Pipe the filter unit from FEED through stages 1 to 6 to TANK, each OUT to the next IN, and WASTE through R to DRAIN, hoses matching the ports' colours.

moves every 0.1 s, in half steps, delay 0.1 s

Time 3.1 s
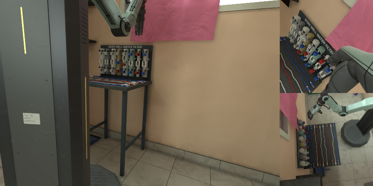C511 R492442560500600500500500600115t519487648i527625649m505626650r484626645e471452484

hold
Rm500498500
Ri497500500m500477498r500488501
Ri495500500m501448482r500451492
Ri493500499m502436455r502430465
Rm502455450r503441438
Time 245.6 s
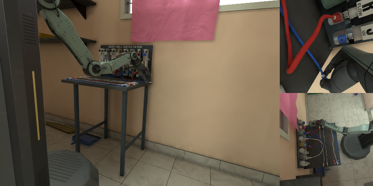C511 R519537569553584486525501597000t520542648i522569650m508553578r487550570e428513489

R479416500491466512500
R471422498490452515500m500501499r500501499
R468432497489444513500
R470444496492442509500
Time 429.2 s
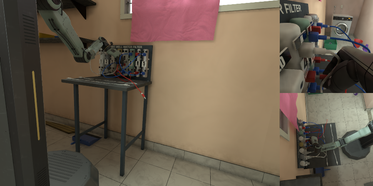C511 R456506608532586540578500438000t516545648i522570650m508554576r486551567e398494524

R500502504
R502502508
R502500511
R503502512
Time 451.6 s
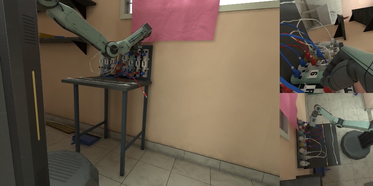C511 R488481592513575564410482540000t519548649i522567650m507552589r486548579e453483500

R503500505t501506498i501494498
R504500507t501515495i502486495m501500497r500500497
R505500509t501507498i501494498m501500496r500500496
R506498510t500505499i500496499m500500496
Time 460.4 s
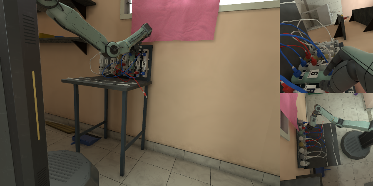C511 R488481591513575564410482540003t519540649i521572651m508553590r486549580e453484499

Rt500504500i501494500
Rt500504500i501494500
Rt500505500i501494500
Rt500505500
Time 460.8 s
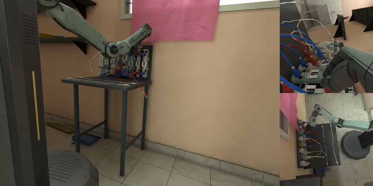C511 R488481591513575564410482540000t519545649i522566651m508553590r486549580e453484499

Rt500505500
Rt501508497i501489497m500500499r500500499
R501500502t502516494i503482493m500499496r500500496
Rt501508497i502490497
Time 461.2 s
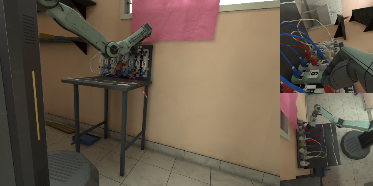C511 R488481591513575564410482540000t519549649i522563650m508553589r486549579e453484499

R502500503t500503499i500496499m500500496r500500496
R502500503i500497499m500500496r500500497
R500498504t500503499i500497499m500500496r500501497
R502498508t501503499i501498500m500501498r500501499
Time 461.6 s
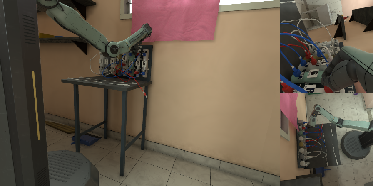C511 R488481592513575564410482540000t519547649i523562650m508552583r486549574e453483500

R505500509i500499500m500501501r500500501
R505500509i500498499r500500502
R506498510m500500501r500500501
R506498510
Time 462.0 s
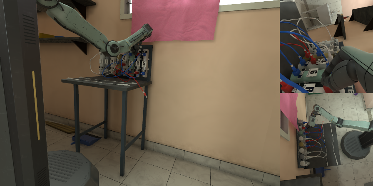C511 R489481594513575564410482539000t519547649i523561650m508553583r486549574e453481501

R504498507t500503499i500502500m500500501r500500501
R502500503t500503499m500500503r500499502
Rr500499503
Rm500500503
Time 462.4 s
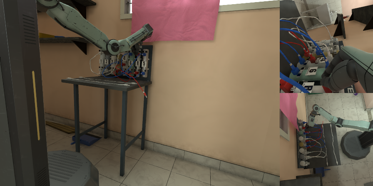C511 R490480595513576564410482539000t519545649i523560650m508553585r486549576e454480502

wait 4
Rt500503499
hold
hold
hold
Rt500502499i500504501
Rt500497499i499509501r500500501
Rt500491499i499515501m500500502r500500502
Rt500489500i498520502
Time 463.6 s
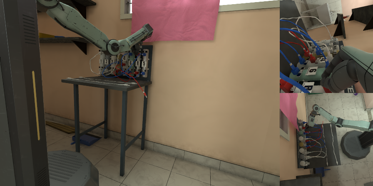C511 R490480595513575564410482540000t519542648i522566651m508553588r486548578e454480502

Rt500492500i499511499
Rt500497500i499504499
hold
Rt500501501
hold
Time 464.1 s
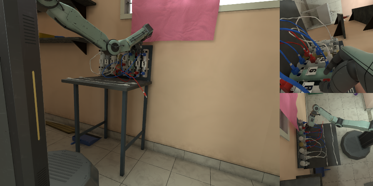C511 R490480595513575564410482540011t519535648i521577651m508553589r486548579e454480502

hold
Rt501501500
hold
R497500495
R493500488t500501500
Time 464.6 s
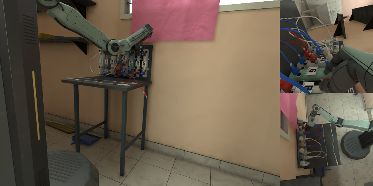C511 R490480595513575564410482540010t520536649i521577651m508553589r486548579e454480501

R493502483
R492502482
R492500486
R496500493
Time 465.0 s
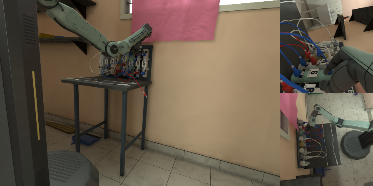C511 R488481591514575564410482540009t520537649i521577651m508553589r486548579e453484499

hold
hold
hold
R497498499t500504500i500497500
R496496500t500505500i500495500
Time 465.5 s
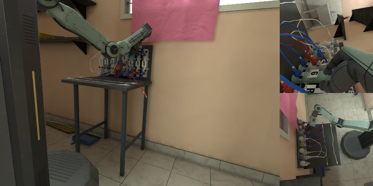C511 R488481591513575564410482540008t520538649i521577651m508553589r486548579e453484499

Rt500505500
R499498503t500505500i501495500
R501500502t500505500i501495500
R501500502t500505500i501495500
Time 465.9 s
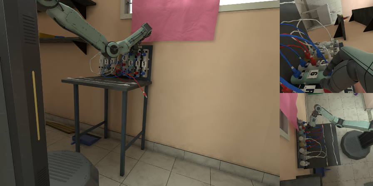C511 R488480591513575564410482539000t520544649i522570651m508553589r486548579e453483500

R502500503t500505500i500495500
R502500503t500505500i500495500
R503500505t501510496i502489496m500500499r500500499
R505500509t503526489i505473488m500500496r500500497
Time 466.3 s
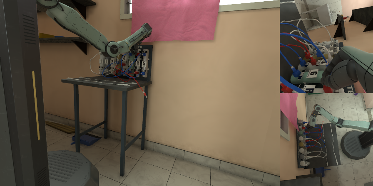C511 R488480592513575564410482540000t520549649i522564651m508553589r486548579e453483500

R506500510t503531486i506469485r500500496
R506500510t502522491i504477491m500500496r500500496
R505500509t502514495i503486495m500500496r500500497
R505498509t501505498i502494498m500500496r500500497
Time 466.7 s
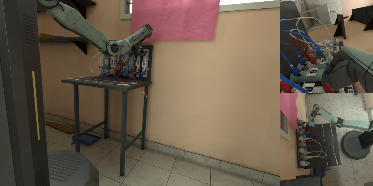C511 R490480594513575564410482539000t519551648i522564651m508553584r486548574e454481501

Rt500501499i501498499m500500496r500501497
Ri500498499m500500496r500501497
Rt500502498m500500498r500501498
R500500500t500502499m500500501r500501500
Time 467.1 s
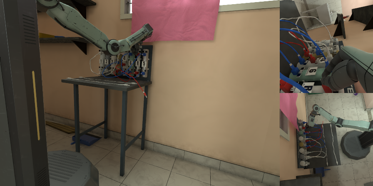C511 R490480595513575564410482540000t519549648i523564650m508553579r486550571e454480502

Ri500498500
Rt500498500i499503501m500500503r500500503
R499500498t500489501i498510501m500499506r500499506
R498500497t500484500i498515500m500500507r500498508
R498498497m500500507
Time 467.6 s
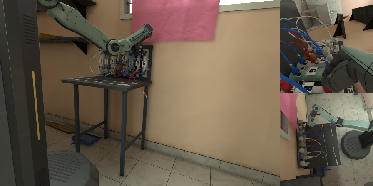C511 R490480595513575564410482540000t519543648i522570651m508552585r486549576e454480501

R498492492t500493500i499507499m500500503
R498484485t500498500
R495470471
R491456457498502501500
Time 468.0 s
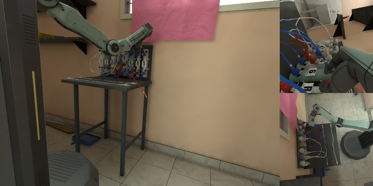C511 R489478592513575564410482540014t519533648i521580650m508552589r486548580e454481500

R495458436494510506500t501501500
R504474419488522511500
R513502407483534519500
R519526404480542525500
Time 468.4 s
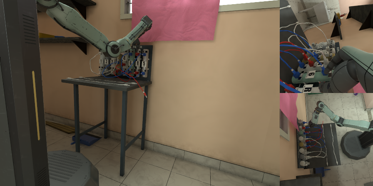C511 R489471577516580558416480551013t520534648i521580650m508552589r486548580e455486493

R521538405481544527500t500501501
R523542408481546527500
R527548415481546527500
R530554420484546528500
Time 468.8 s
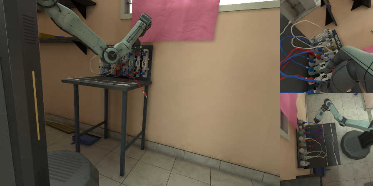C511 R494480555516590540444475579013t520534649i521580650m508552589r486548580e454497481

R534562427486548529500
R536568435488548528500
R541578444488546528500
R545584451487546526500
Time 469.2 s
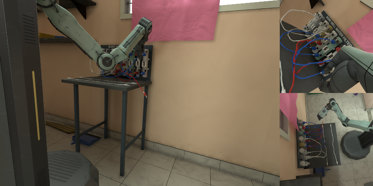C511 R501494539508596527481475595012t520535649i521580650m508552589r486548580e449505471

R548592459487546526500
R551598464486546524500
R552602470485544522500
R553604472484544521500
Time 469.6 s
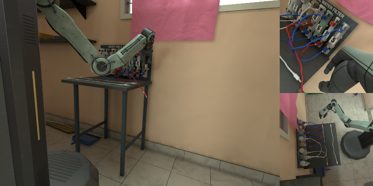C511 R512515530495598517520484597012t520535649i521580650m508552589r486548580e445510466

R554604474485542518500
R549596477485538513500
R529560486488524507500
R509520495
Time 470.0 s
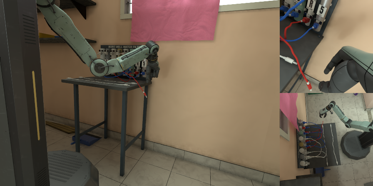C511 R522536524484598509548500588012t520535649i521580650m508552589r486548580e444511464

hold
hold
hold
R501500502
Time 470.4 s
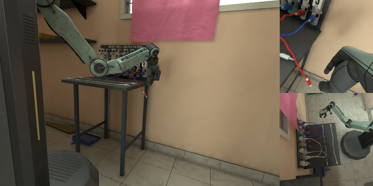C511 R522537523485599508549500587012t520535649i521580650m508552589r486548580e444512464

R496514505500502500500
R484538509501506502500
R477556513501508502500
R477560513503508501500
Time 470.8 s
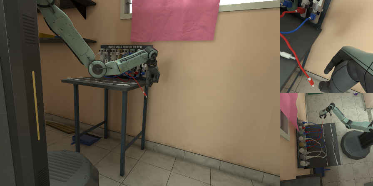C511 R519544525485598509552500585012t520535649i521580650m508552589r486548580e439515464

R479554512503506501500
R481544511
R485534511
R486528508
